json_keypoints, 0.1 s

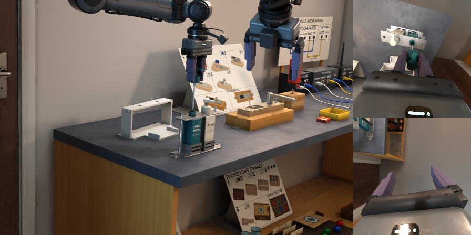R 477 -202 378, 14 41 -90, 88 -47 -8, 94. L 349 340 250, 0 0 -100, -70 -72 0, 31. Camera 204 -1480 580, 5 97 -25, 100 -4 6
{"right": {"points": [459.8, -251.2, 486.2, 426.8, -174.9, 382.6, 526.8, -229.0, 373.7]}, "left": {"points": [349.3, 339.4, 369.7, 331.5, 321.7, 249.6, 367.0, 358.1, 249.8]}}

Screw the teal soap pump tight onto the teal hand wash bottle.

{"left": {"points": [349.3, 339.4, 354.2, 342.3, 332.7, 234.2, 356.2, 347.0, 234.2]}}
